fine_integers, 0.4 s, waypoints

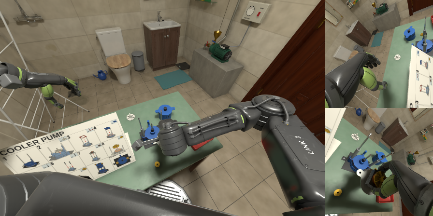R 323 43 188, 4 -13 -99, 93 36 -1, 48, tips 16 16 125, 24 79 125, 6 79 125, -10 42 56, -22 42 51. L 334 448 339, -1 -1 -100, -97 25 0, 60, tips 15 -9 125, 21 -85 126, 4 -84 125, -12 -85 122, -27 -87 109. Base. Head 11 50. Camera 98 18 661, 63 12 -77, 19 -98 0
32336,4292,18754,17134,24983,-1257,4758,1565,1605,12453,2372,7866,12529,622,7861,12489,-1033,4238,5579,-2197,4185,5059,33403,44795,33862,19228,-24742,18,6001,1511,-947,12453,2096,-8468,12566,411,-8429,12543,-1242,-8532,12170,-2738,-8720,10912,0,0,0,1956,8730

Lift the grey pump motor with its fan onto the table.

31190,999,9743,19604,23208,-1451,3270,1934,5809,11022,2175,5609,12019,549,5717,11791,-1008,4222,5594,-2141,4144,5070,33376,44766,33872,19221,-24737,30,6028,1530,-971,12452,2094,-8487,12566,405,-8459,12539,-1245,-8513,12169,-2738,-8725,10910,-9,-15,-1,1938,8727
